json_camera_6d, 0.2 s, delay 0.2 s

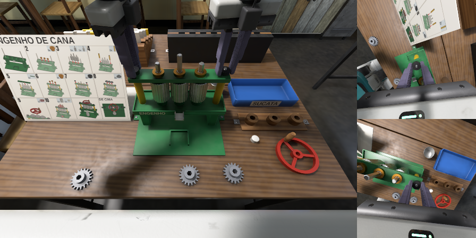R 131 -140 428, 0 57 82, 99 -13 9, 27. L -125 -140 428, 0 57 82, 22 -80 56, 27. Base. Head 0 55. Camera 509, 0 -57 -82
{"right": {"position": [0.131, -0.140, 0.428], "rotation": [-0.158, -0.808, 0.568, 0.987, -0.131, 0.089], "gripper": 0.027}, "left": {"position": [-0.125, -0.140, 0.428], "rotation": [-0.976, -0.175, 0.128, 0.217, -0.799, 0.560], "gripper": 0.027}, "base": [0.000, 0.000, 0.000], "head": [0.000, 0.961]}

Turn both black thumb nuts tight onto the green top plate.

{"right": {"position": [0.131, -0.139, 0.429], "rotation": [0.664, -0.611, 0.431, 0.748, 0.544, -0.381], "gripper": 0.000}, "left": {"position": [-0.125, -0.140, 0.428], "rotation": [-0.451, -0.728, 0.516, 0.892, -0.369, 0.259], "gripper": 0.000}, "base": [0.000, 0.000, 0.000], "head": [0.001, 0.960]}
